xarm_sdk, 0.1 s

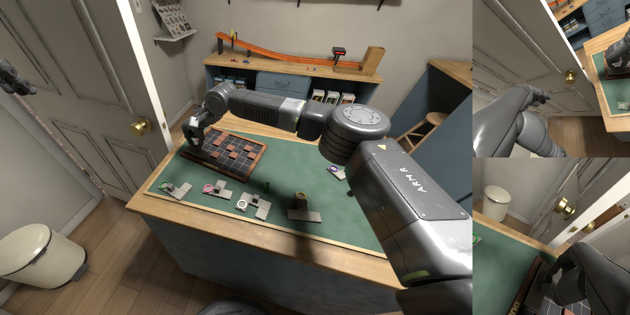R 606 63 923, 0 2 -100, 59 81 2, 3, tips 15 34 124, 16 58 126, 6 45 63, -10 43 56, -22 42 51. L 427 324 1190, 0 0 -100, -100 0 0, 96, tips 15 12 123, 21 -106 124, 4 -106 125, -13 -107 122, -28 -104 102. Base. Camera 123 -10 1329, 70 -11 -70, -13 -99 1
right.set_servo_cartesian([606.4, 62.5, 923.2, 179.1, -0.9, 143.8])
right.set_gripper_position(29)
right.move_thumb(15.2, 33.5, 124.3)
right.move_index(15.7, 58.3, 125.7)
right.move_middle(6.4, 45.3, 62.5)
right.move_ring(-10.5, 42.9, 55.7)
right.move_little(-22.0, 41.8, 50.9)
left.set_servo_cartesian([427.1, 324.4, 1189.8, -179.9, -0.1, -90.0])
left.set_gripper_position(850)
left.move_thumb(15.1, 12.0, 123.1)
left.move_index(21.1, -105.6, 124.2)
left.move_middle(4.0, -106.2, 125.3)
left.move_ring(-12.6, -106.9, 121.5)
left.move_little(-28.2, -104.4, 102.2)
base.move(0.0, 0.0, 0.0)

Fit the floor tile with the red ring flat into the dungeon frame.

right.set_servo_cartesian([606.0, 62.9, 916.5, 179.1, -0.9, 143.8])
right.set_gripper_position(0)
right.move_thumb(16.0, 45.6, 120.7)
right.move_index(17.7, 45.4, 121.4)
right.move_middle(6.4, 45.4, 62.5)
right.move_ring(-10.3, 42.4, 55.8)
right.move_little(-21.5, 41.4, 51.7)
left.set_servo_cartesian([426.8, 324.6, 1189.9, -179.9, -0.2, -90.0])
base.move(-0.1, 0.1, 0.0)
